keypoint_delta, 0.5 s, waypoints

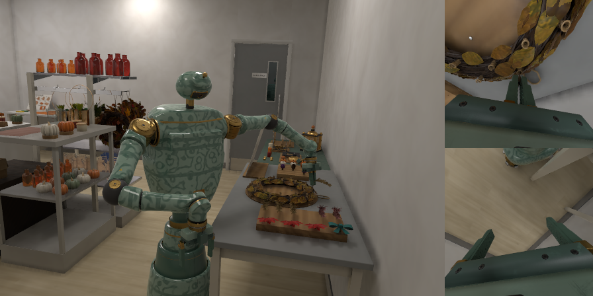R -67 654 1069, 0 100 0, 79 0 61, 110. L 558 592 1813, 13 97 -22, 87 0 50, 6. Base. Camera 683, 1 22 98, 100 -4 0

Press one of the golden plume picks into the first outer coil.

R500500500 L500512500496500498504500502 B500500500
